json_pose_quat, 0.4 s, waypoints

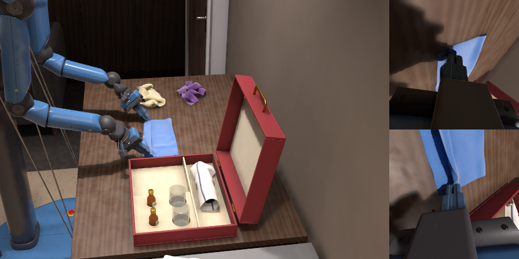R 468 -153 29, 66 21 -73, 75 -3 66, 1. L 482 125 29, 64 -27 -72, 74 -4 67, 2. Base. Camera 431 -1816 1172, 12 84 -53, 99 -13 1
{"right": {"position": [0.468, -0.153, 0.029], "rotation": [0.178, 0.642, 0.672, 0.324], "gripper": 0.001}, "left": {"position": [0.482, 0.125, 0.029], "rotation": [0.335, 0.702, 0.607, 0.163], "gripper": 0.002}, "base": [0.000, 0.000, 0.000]}

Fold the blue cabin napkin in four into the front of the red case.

{"right": {"rotation": [0.179, 0.642, 0.672, 0.323], "gripper": 0.016}, "left": {"position": [0.482, 0.125, 0.030], "rotation": [0.334, 0.702, 0.607, 0.164], "gripper": 0.016}}
